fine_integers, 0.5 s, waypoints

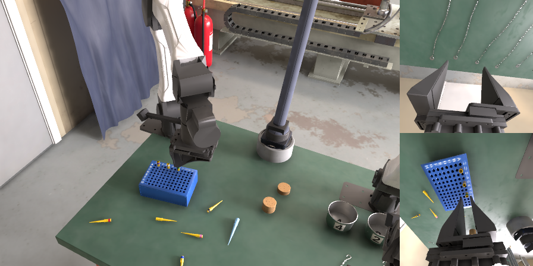R 227 -182 77, 0 0 -100, -98 -19 0, 17. L 398 296 120, -2 2 -100, 4 100 2, 75. Camera 767 165 730, -67 -35 -66, -46 89 0
22653,-18153,7682,-24198,20030,49,1722,39752,29556,12037,-671,-31170,-324,7500

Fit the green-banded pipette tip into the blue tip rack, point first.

22412,-17993,7139,-24290,20013,87,1722,39752,29554,12037,-672,-31170,-324,7500
